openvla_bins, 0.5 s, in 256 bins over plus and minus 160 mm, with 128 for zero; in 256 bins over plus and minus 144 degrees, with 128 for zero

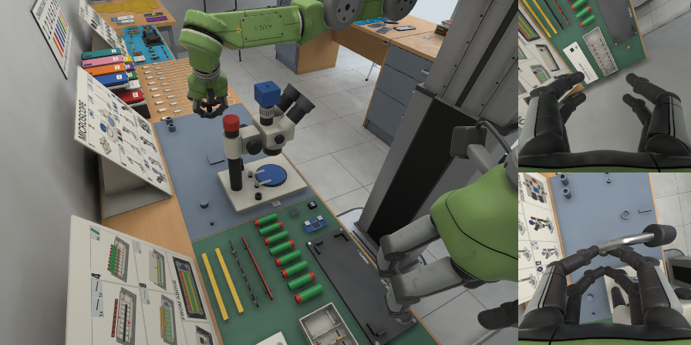R -135 -177 747, -12 33 94, 97 -18 19, 10, tips 18 -14 146, 18 12 146, -18 5 146, -18 -6 146. L 172 116 256, 1 72 70, 100 5 -6, 59, tips 18 38 147, 18 -37 147, -18 -38 147, -18 38 147. Base. Camera 614, 0 -72 -70

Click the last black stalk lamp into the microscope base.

128 126 93 128 128 128 0 128 128 128 128 128 128 128 128 128 128 128 128 128 127 128 128 128 128 119 128 128 128 128 128 128 128 128 128 128 128 128 128 128 128
